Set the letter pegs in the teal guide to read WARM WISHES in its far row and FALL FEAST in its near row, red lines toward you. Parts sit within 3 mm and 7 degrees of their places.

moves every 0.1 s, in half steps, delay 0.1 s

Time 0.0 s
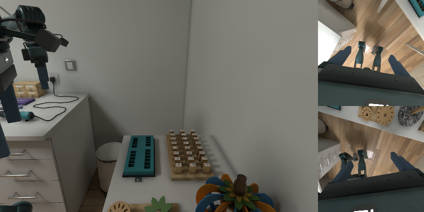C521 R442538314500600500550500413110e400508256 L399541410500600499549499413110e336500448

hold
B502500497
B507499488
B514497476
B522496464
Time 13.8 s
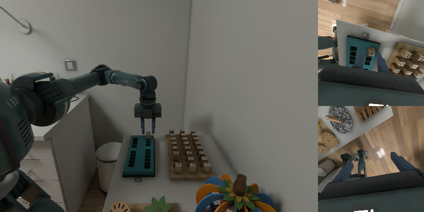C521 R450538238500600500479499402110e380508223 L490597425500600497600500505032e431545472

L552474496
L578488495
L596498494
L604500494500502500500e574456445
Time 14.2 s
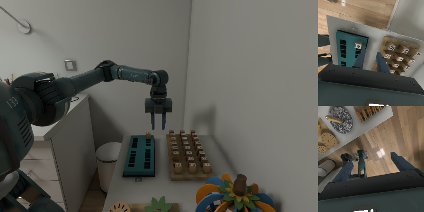C521 R450538238500600499479499402110e380508223 L508594425499600497600501505032e442538465

L606500494e576464437
L606500494
L602506494
L590506493500502500500
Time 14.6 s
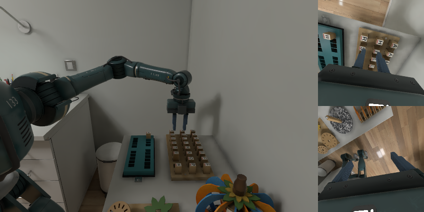C521 R450538238500600499479499402110e380508223 L531594424499600497600501504032e459533451

L568510497
L546512498
L526514501
L512510500
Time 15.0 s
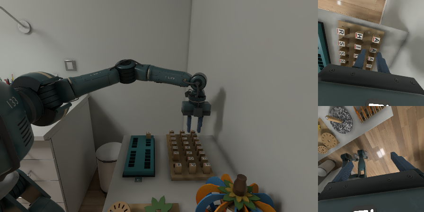C521 R450538238500600499479499402110e380508223 L539596424499600497600501503032e467535441

L504506500
hold
hold
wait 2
L498508504502500498500
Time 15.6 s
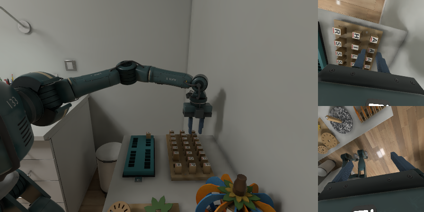C521 R450538238500600500479500402110e380508223 L540597424499600497600501503032e467536440

L498516506
L500524506
L500526502500500500495
L500518500
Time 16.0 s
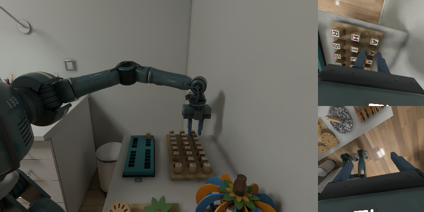C521 R450538238500600500479500402110e380508223 L540601425500600498600500503029e467538441

L500508500
hold
hold
L500500500500500500485
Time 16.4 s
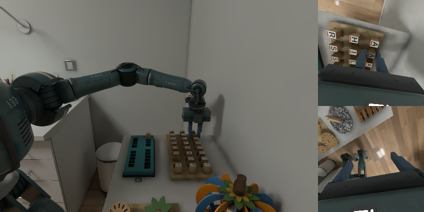C521 R450538238500600500479500402110e380508223 L540602425500600498600500503027e467538441

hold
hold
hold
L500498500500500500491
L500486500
